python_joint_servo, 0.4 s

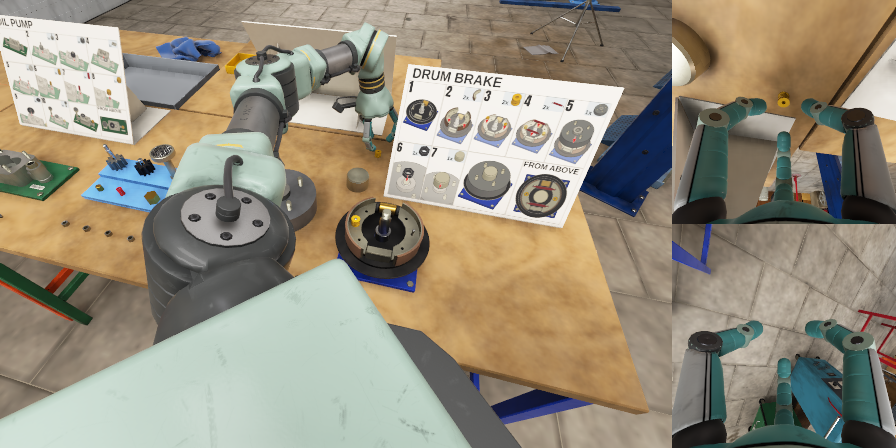R joints 102 42 -106 91 -125 80 -100, 639 -266 164, 42 -4 -91, 58 -76 30, 56, tips 0 -36 146, 31 18 147, -31 18 147. L joints 69 68 -69 55 -118 94 49, 505 620 58, 17 -9 -98, -2 100 -9, 46, tips 0 31 146, 27 -16 146, -27 -15 147. Torso joints 398. Base. Head 61 52. Camera 63 68 566, 30 54 -78, 87 -49 0
right.servo_j([1.777, 0.738, -1.843, 1.590, -2.186, 1.394, -1.745])
right.gripper.move(0.056)
right.move_thumb(0.000, -0.036, 0.146)
right.move_index(0.031, 0.018, 0.147)
right.move_middle(-0.031, 0.018, 0.147)
left.servo_j([1.208, 1.178, -1.210, 0.957, -2.060, 1.634, 0.849])
left.gripper.move(0.046)
left.move_thumb(0.000, 0.031, 0.146)
left.move_index(0.027, -0.016, 0.146)
left.move_middle(-0.027, -0.015, 0.147)
torso.move(0.398)
base.move(0.000, 0.000, 0.000)
head.move(1.056, 0.899)

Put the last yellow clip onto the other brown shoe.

right.gripper.move(0.055)
left.servo_j([1.151, 1.138, -1.192, 0.893, -2.022, 1.571, 0.846])
left.gripper.move(0.032)
left.move_thumb(0.000, 0.024, 0.146)
left.move_index(0.020, -0.012, 0.146)
left.move_middle(-0.020, -0.011, 0.147)
base.move(0.000, 0.000, -0.001)
